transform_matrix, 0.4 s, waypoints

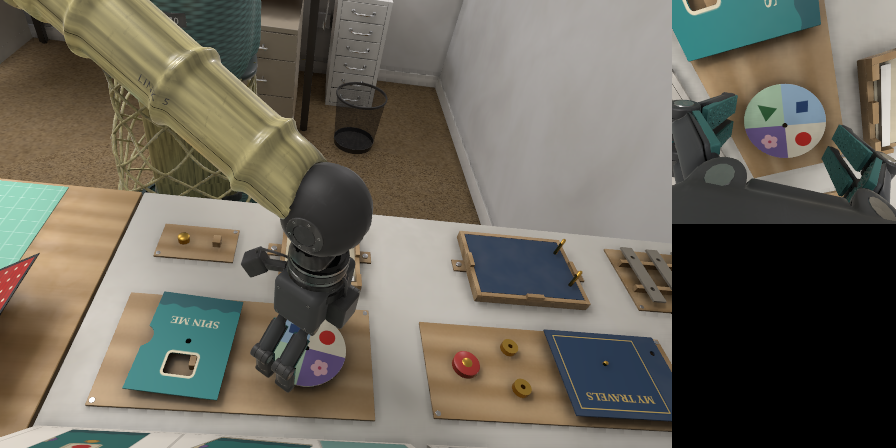R 876 171 34, 1 0 -100, -68 73 -1, 112. Camera 1161 79 540, -68 25 -69, 22 97 13
matrix: -0.729 -0.685 0.010 0.876 -0.685 0.729 0.000 0.171 -0.007 -0.007 -1.000 0.034; gripper: 0.112

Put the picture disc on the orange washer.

matrix: -0.726 -0.687 0.010 0.877 -0.688 0.726 0.000 0.174 -0.008 -0.007 -1.000 0.019
